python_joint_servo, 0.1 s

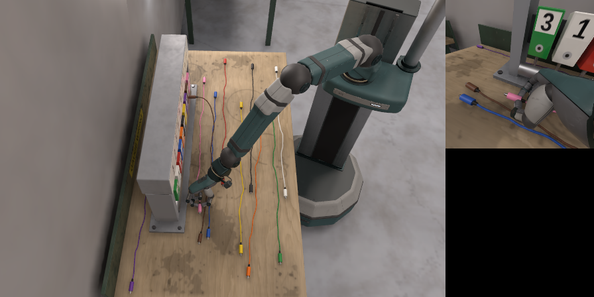R joints 32 74 68 -10 45, 708 -367 14, 48 20 -85, 39 -92 0, 1, tips 17 34 106, 18 57 108, 7 45 64. Torso joints 703. Base. Camera 1209 -47 1340, -49 -22 -84, -41 91 0
arm.servo_j([0.562, 1.296, 1.190, -0.166, 0.793])
arm.gripper.move(0.001)
arm.move_thumb(0.017, 0.034, 0.106)
arm.move_index(0.018, 0.057, 0.108)
arm.move_middle(0.007, 0.045, 0.064)
torso.move(0.703)
base.move(0.000, 0.000, 0.000)

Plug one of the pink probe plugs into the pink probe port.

arm.servo_j([0.576, 1.191, 1.315, -0.164, 0.852])
arm.gripper.move(0.000)
arm.move_thumb(0.019, 0.045, 0.101)
arm.move_index(0.020, 0.046, 0.102)
